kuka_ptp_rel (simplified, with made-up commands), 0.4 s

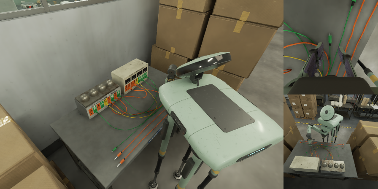R joints 91 103 -70 135 107 -95 94, 538 -126 70, 7 -8 -99, -73 -68 0, 44. Torso joints 582. Base. Camera -331 499 952, 69 -28 -67, -36 -93 3

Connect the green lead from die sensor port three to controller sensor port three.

PTP_REL {A1 -0.48, A2 -2.51, A3 -5.51, A4 1.44, A5 -5.53, A6 2.20, A7 0.71}
GRIP(22.9)
